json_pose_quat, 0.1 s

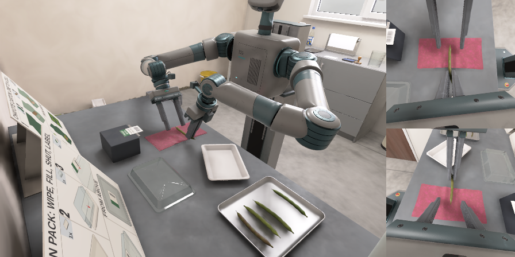R 557 11 40, 0 61 -79, 100 0 0, 65. L 550 114 44, 7 -37 -93, -98 -19 0, 9. Base. Camera 1044 779 567, -52 -68 -51, -81 59 4
{"right": {"position": [0.557, 0.011, 0.040], "rotation": [0.227, -0.669, -0.670, -0.229], "gripper": 0.065}, "left": {"position": [0.550, 0.114, 0.044], "rotation": [0.123, 0.756, -0.626, 0.147], "gripper": 0.009}, "base": [0.000, 0.000, 0.000]}

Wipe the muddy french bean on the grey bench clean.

{"right": {"position": [0.558, -0.042, 0.039], "rotation": [0.235, -0.669, -0.664, -0.238], "gripper": 0.041}, "left": {"position": [0.551, 0.060, 0.045], "gripper": 0.008}}
